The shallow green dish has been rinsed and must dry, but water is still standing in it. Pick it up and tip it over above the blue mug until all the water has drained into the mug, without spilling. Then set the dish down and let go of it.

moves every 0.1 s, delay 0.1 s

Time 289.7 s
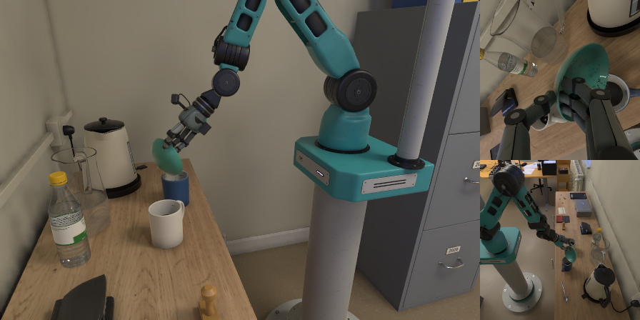C522 R454570454428565476520552583000t500489620i519506623m500502621r481504621

R505499507489513514500
R505500505492510512500
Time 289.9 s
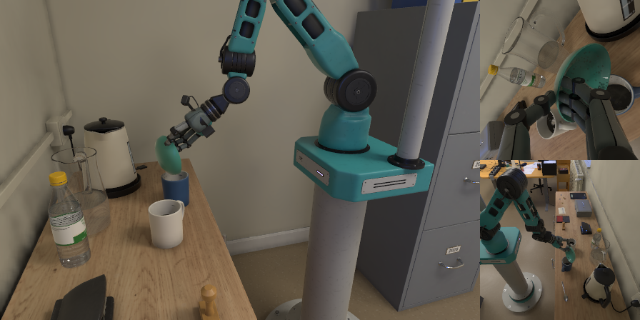C522 R455569456419555479522562576000t500489620i519506623m500502621r481504621

R504500504494508510500t500525485i500483490r500486492
R502499501497505506500
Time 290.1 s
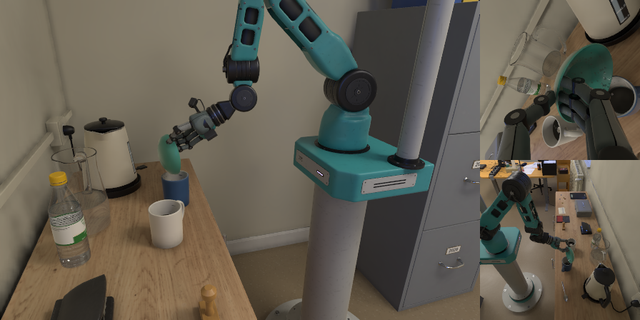C522 R456569457414547482522568570000t500489621i519506623m500502621r481504621

hold
R500499501
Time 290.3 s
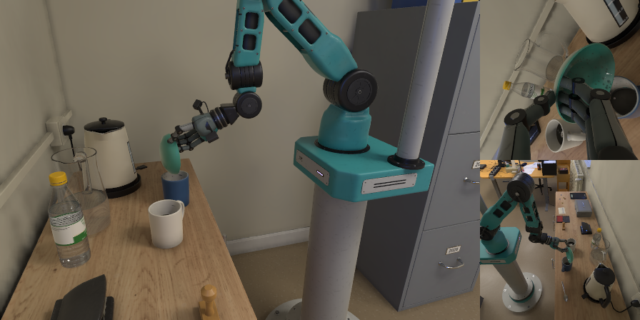C522 R457569457412544483521570568000t500489621i519506622m500502621r481504621

hold
hold
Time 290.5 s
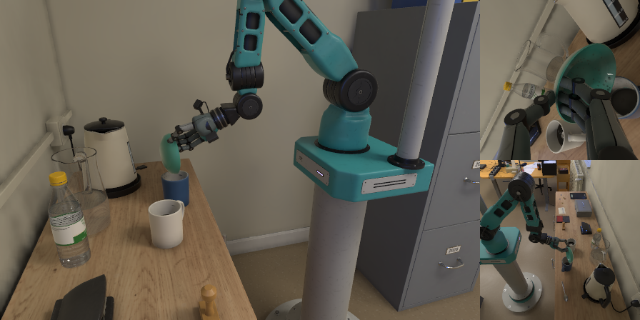C522 R457569457412544483521570568000t500489621i519506622m500502621r481504621

R498499500502498497500
R496499498504494493500
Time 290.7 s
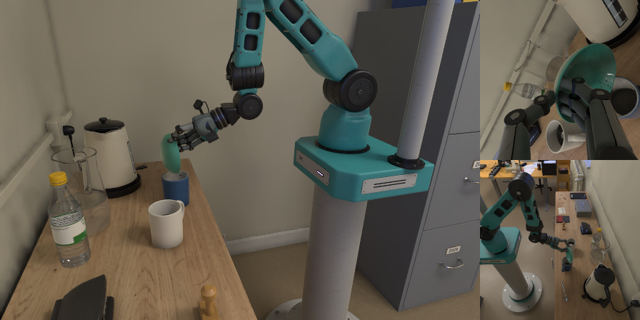C522 R457569457412544483522569569000t500489621i519506622m500502621r481504621

R494498496508489489500
R494497492511486486500
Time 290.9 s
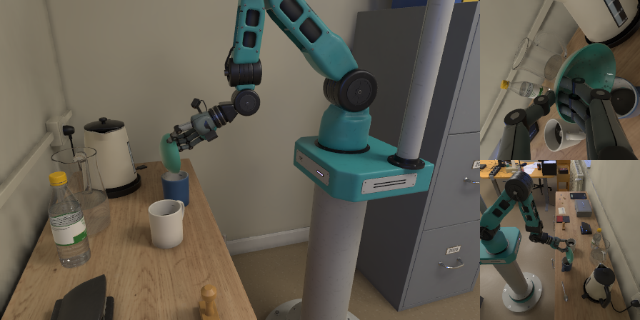C522 R456569457416550481522565572000t500489621i519506622m500502621r481504621

R495498491513484485500
R496499491514484485500
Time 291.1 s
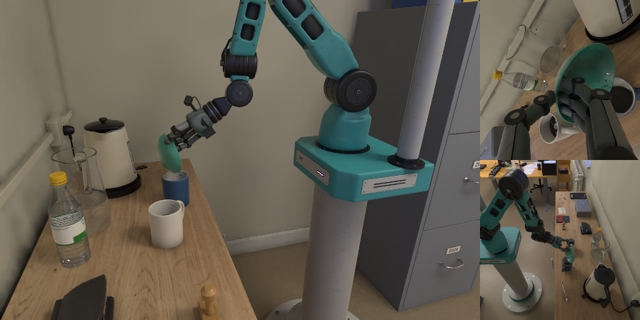C522 R454569455424561477521556580000t500489621i519506622m500502621r481504621

R497501491516484486500i500483491r500487493
R499502489517484487500
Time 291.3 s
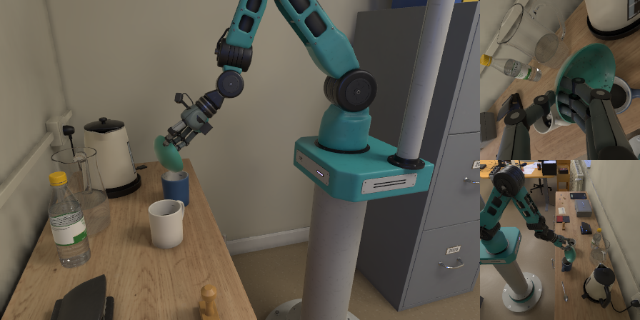C522 R454569453434571476516545588000t500489621i519506622m500502621r481504621

R501503487517484489500
R503503484517483490500
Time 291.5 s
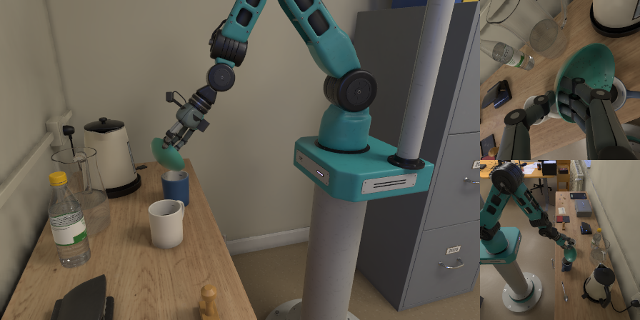C522 R454570450443579478508532594000t500489621i519506622m500502621r481504621

R505504481516482492500
R507505479516481494500
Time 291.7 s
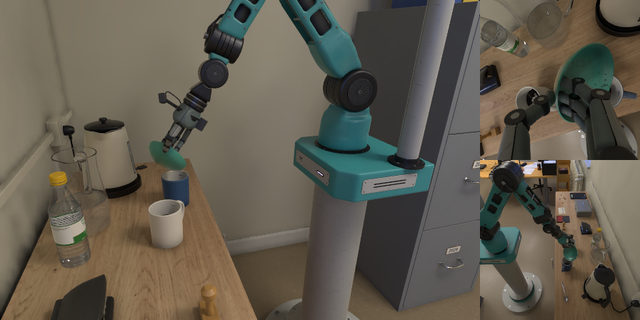C522 R455571447452586482498520598000t500489621i519506622m500502621r481504621

R509505477515480495500
R510504475515479496500
